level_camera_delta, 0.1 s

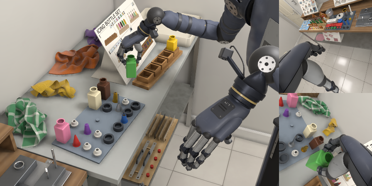R -39 809 1260, 0 100 0, -100 0 -9, 38, tips 16 19 124, 23 72 125, 6 72 125, -10 42 57, -22 41 52. L 144 561 524, 0 100 0, 90 0 44, 96, tips 15 12 123, 21 -106 124, 4 -106 125, -13 -107 122, -28 -104 102. Camera 997, 0 62 79, 100 0 0

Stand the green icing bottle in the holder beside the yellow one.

R529501547501514499485t501518496i499491498m500491497r500500500l500500500 L500500500500500500500
